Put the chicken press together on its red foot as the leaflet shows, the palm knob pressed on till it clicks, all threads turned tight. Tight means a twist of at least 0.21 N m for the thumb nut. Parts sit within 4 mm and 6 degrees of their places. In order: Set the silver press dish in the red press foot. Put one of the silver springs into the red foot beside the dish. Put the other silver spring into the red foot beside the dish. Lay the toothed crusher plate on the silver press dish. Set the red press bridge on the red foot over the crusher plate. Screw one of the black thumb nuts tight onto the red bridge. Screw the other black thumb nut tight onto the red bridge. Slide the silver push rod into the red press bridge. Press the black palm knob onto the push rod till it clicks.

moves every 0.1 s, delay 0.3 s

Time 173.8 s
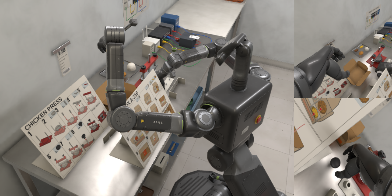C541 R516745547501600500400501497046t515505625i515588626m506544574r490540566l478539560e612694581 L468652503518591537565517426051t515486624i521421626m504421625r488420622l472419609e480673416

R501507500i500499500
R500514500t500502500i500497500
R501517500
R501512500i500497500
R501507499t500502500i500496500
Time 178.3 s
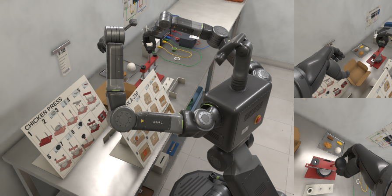C541 R507699593501600498425502566028t516514625i514569625m506545563r490543556l478542551e602670572 L468652503518591537565517426051t515486624i521421626m504421625r488420622l472419609e480673416

hold
hold
R500498500
R499497500501500501500
R499499500
R500502500
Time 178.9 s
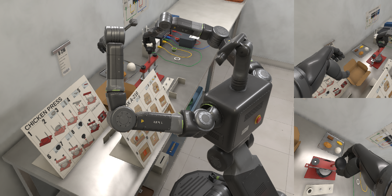C541 R507699593501600499425501566028t516514625i514569625m506545563r490543556l478542551e602670572 L468652502518591537565517426051t515486624i521421626m504421625r488420622l472419609e480673416

hold
Rt500523496
hold
hold
R502499499499500500500
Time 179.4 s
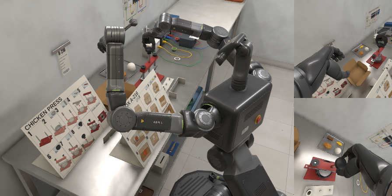C541 R506699593500600500425500566028t516514625i514569625m506545563r490543556l478542551e601671572 L468652502518591537565517426051t515486624i521421626m504421625r488420622l472419609e480673416

R502500500
R502502500498500500500
R501504500499500500500
R502505500
R502505500
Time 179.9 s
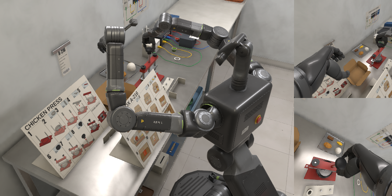C541 R506700593500600499425501566027t515514625i514569625m506545563r490543556l478542551e601671572 L468652502518591537565517426051t515486624i521421626m504421625r488420622l472419609e480673416

R502505500
R502505500
R502506500
R502505500
hold
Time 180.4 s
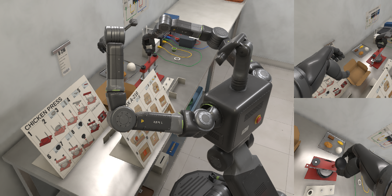C541 R506703593500600498425501566027t515514625i514570625m506545563r490543556l478542551e601672573 L468652502518591537565517426051t515486624i521421626m504421625r488420622l472419609e480673416

R502499500
hold
R501499500
hold
hold
hold
